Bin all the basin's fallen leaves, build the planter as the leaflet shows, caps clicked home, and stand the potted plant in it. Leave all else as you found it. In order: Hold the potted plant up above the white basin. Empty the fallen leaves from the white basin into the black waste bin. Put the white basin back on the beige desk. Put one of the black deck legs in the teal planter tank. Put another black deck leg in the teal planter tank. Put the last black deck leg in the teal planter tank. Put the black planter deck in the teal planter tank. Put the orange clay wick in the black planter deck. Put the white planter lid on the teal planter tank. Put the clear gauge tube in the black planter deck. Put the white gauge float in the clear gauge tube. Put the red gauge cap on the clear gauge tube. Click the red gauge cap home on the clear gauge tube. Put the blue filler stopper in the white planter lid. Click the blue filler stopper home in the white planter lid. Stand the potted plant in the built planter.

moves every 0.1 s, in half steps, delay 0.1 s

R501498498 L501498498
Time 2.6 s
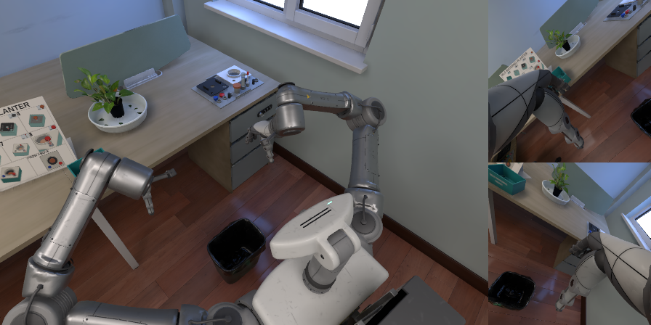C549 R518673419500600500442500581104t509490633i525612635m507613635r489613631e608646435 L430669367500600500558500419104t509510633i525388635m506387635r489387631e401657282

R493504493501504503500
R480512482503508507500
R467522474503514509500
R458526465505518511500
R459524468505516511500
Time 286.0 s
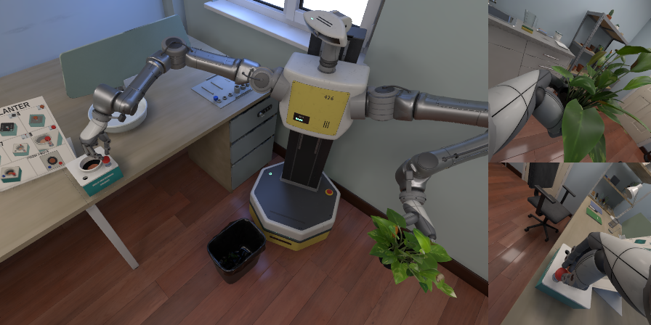C549 R367694431500600500430500428008t516536634i526560636m507560636r489543571e431638525 L607671326430543444438500578071t512492633i525400637m508408635r489453560e701618399

Rt501505500m500495500 Lt494484499
Rt501506500 Lt494484499
Rt501506500 Lt494484499
Rt500502499i499499499m500499499 Lt494484499
Rt501506498i499497499m499497499r500500499 Lt494484499
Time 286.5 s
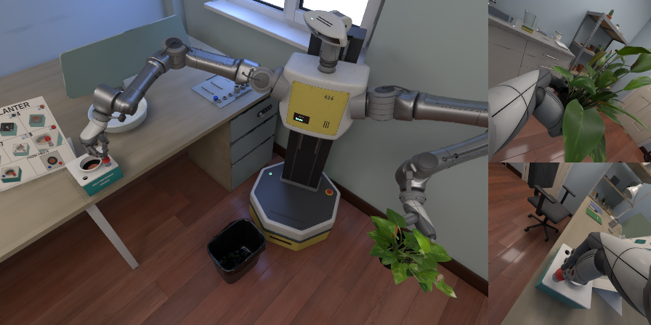C549 R367694431500600500430500428000t517543635i526555636m507555636r489543571e431638525 L607671326430543444438500578071t512492634i525400637m508408635r489453560e701618399

R502498501t501509496i499495498m499496497r500500497 Lt494484498
Rt501514495i498493498m499494497 Lt494484498
Rt500504499i499498499m500499499r500500497 Lt494484498
R504498502r500500497 Lt494484499
Rt500503499r500500497 Lt494484499
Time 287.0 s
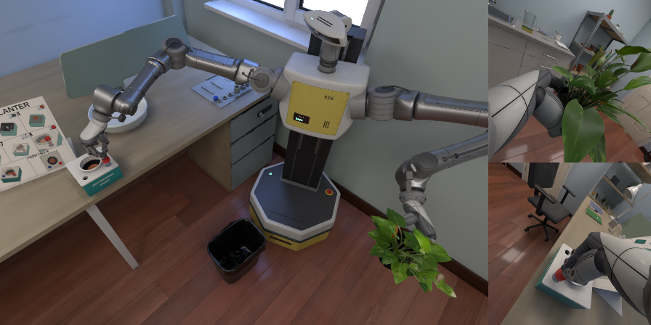C549 R366694431500600500430500428000t518545634i525555636m506553634r489544568e431638525 L607671326430543444438500578071t512492633i525400637m508408635r489453560e701618399

R502500501t500503499r500501497 Lt494484499
Lt494484499
Rt500503499 Lt494484499
Lt494484499
R504500502r500500501 Lt494484499
R502508501 Lt494484499
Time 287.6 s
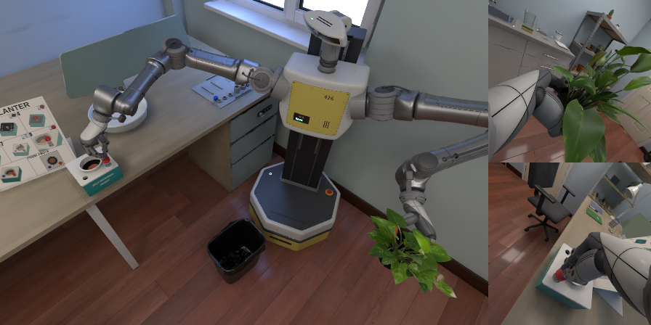C549 R366695431500600500430500428000t518544634i525555635m506553635r489545565e431638525 L607671326430543444438500578071t512492634i525400637m508408635r489453560e701618399

R502516501 Lt494484498
R502524501 Lt494484498
R503530504t500505498i499497499m500498499 Lt494484498
R502538505t501512496i499494498m500496498r500500499 Lt494484499
R500544504t502516494i498491497m499493497r500501498 Lt494484499
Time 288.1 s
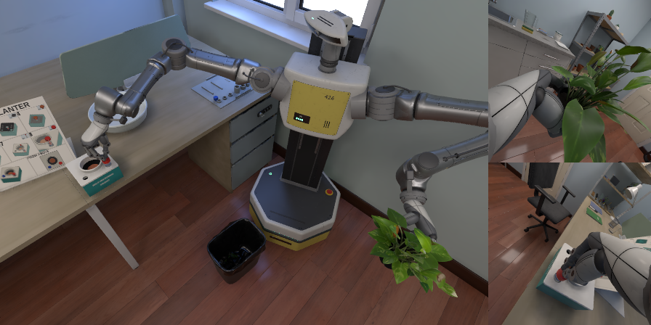C549 R367697431500600499430499428000t518545634i525555635m506553634r489545565e431639525 L608671326429543444438500578071t512492633i525400637m508408635r489453560e701618399

R498546504t502516494r500501497 Lt494484499
Rt501516494r500501497 Lt494484499
Rt501516494r500501497 Lt494484499
Rt501515494 Lt494484499
R499544506t501515494 Lt494484499
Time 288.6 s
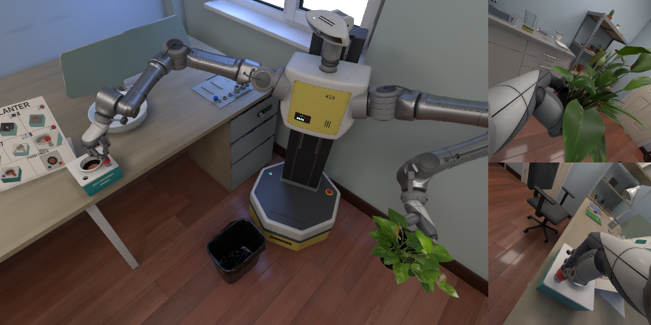C549 R367697431499600498430498428000t518546634i526554636m506551634r489546562e431640524 L608671326429543444438500578071t512492634i525400637m508408635r489453560e701618399

R499534506t501515494 Lt494484498
R499520506t501515494 Lt494484498
R499500506t501515494 Lt494484498
R502480505t501515494 Lt494484499
R503470504t501515494 Lt494484499
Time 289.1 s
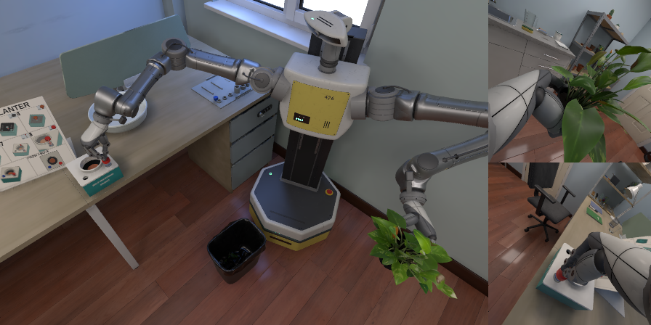C549 R366696431500600500430500428000t518546633i526554636m506550634r489546561e431639525 L607672326430544444438500578071t512492633i525400637m508408635r489453560e701619399

R503466504t501515494 Lt494484499
R503478504t501515494 Lt494484499
Rt501515494 Lt494484499
Rt501515494 Lt494484499
Rt501515494 Lt494484499
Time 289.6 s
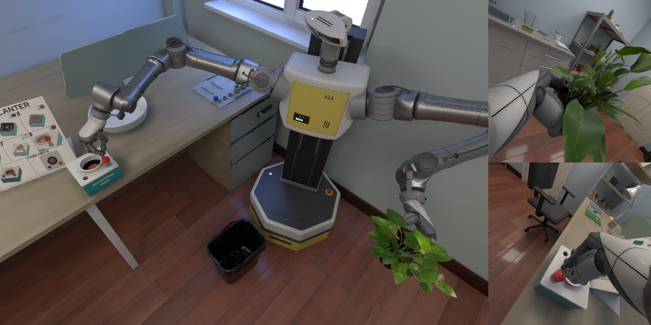C549 R367691431500600500430500428000t518546633i526554636m506550634r489546561e432637525 L607671326430543444438500578071t512492634i525400637m508408635r489453560e701618399

Rt501512496i498493497m501497498r499501499 Lt494484498
R504498502t500502499i499498499m501501500r499501498 Lt494484498
Rt500500499i499499499m501502500r499500500 Lt494484498
Rm500502500r500499503 Lt494484499
Rr501498504 Lt494484499
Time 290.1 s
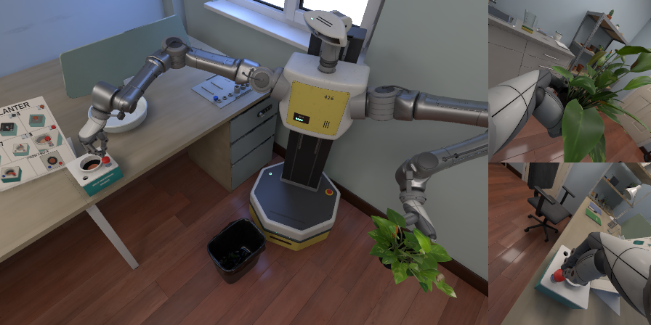C549 R367692431500600500430500428000t518545633i526555636m507552634r488547560e432637525 L607671326430543444438500578071t512492633i525400637m508408635r489453560e701618399

Rt500502500m500501501r501498504 Lt494484499
Re500496496 Lt494484499
Re500484491 Lt494484499
Rr500500501e502480492 Lt494484499
Re502482492 Lt494484499
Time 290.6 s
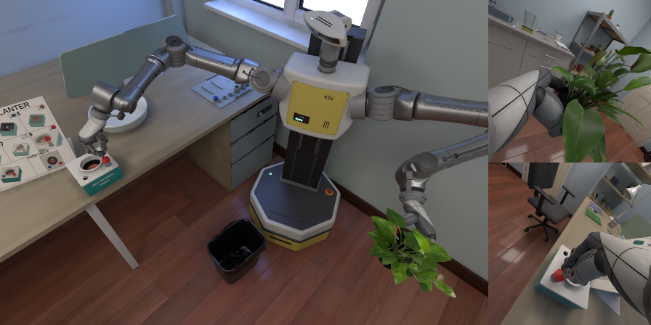C549 R367692431500600500430500428000t518545634i526556635m507553634r489545564e432635524 L607671326430543444438500578071t512492634i525400637m508408635r489453560e701619399

Re502482492 Lt494484499
R502496501 Lt494484498
Re500488491 Lt494484498
Rm500499500 Lt494484498
Re502484492 Lt494484499
